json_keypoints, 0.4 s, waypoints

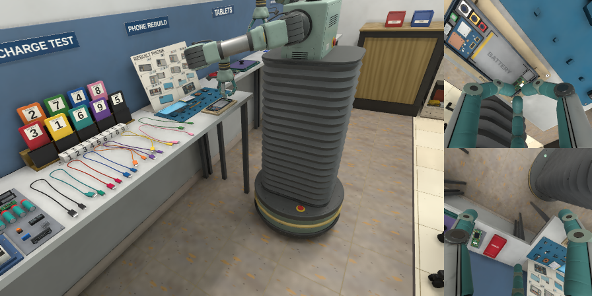R 380 -247 1081, 0 0 -100, 0 100 0, 142, tips 0 -82 147, 71 41 147, -71 41 147. L 395 152 836, 0 0 -100, 97 -23 0, 13, tips 0 15 133, 12 -7 133, -12 -8 133. Base. Camera -298 1200 1310, 49 -68 -54, -84 -54 -8
{"right": {"points": [379.9, -246.7, 1201.4, 379.7, -327.7, 1081.4, 379.7, -165.6, 1081.5], "thumb": [0.0, -81.8, 146.7], "index": [70.7, 40.8, 146.7], "middle": [-70.7, 40.8, 146.7]}, "left": {"points": [395.2, 151.4, 956.3, 411.3, 148.0, 836.3, 378.9, 155.5, 836.3], "thumb": [0.0, 15.1, 132.8], "index": [12.5, -6.8, 132.6], "middle": [-12.4, -7.9, 133.0]}, "base": [0.0, 0.0, 0.000]}

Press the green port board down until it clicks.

{"right": {"points": [380.0, -246.8, 1201.4, 379.8, -327.9, 1081.4, 379.8, -165.8, 1081.4]}, "left": {"points": [377.2, 155.9, 968.0, 411.8, 148.3, 844.5, 322.9, 168.9, 852.3], "thumb": [0.0, 43.7, 146.0], "index": [38.9, -22.5, 146.5], "middle": [-38.8, -22.9, 145.9]}, "base": [0.0, -0.1, -0.001]}
